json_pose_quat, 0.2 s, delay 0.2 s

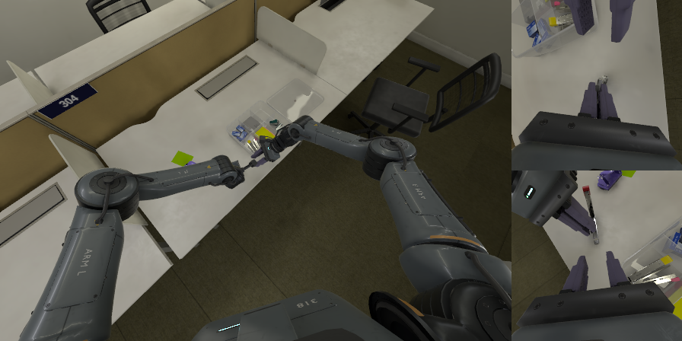R 548 -98 830, -3 70 -71, 100 4 0, 36. L 532 -5 807, 47 -11 -87, -88 -12 -46, 9. Camera 214 -14 1582, 35 -9 -93, -25 -97 0
{"right": {"position": [0.548, -0.098, 0.830], "rotation": [0.276, -0.639, -0.668, -0.264], "gripper": 0.036}, "left": {"position": [0.532, -0.005, 0.807], "rotation": [0.124, -0.716, 0.651, -0.219], "gripper": 0.009}}

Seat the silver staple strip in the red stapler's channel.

{"left": {"position": [0.535, -0.005, 0.801], "rotation": [0.122, -0.716, 0.651, -0.221], "gripper": 0.007}}
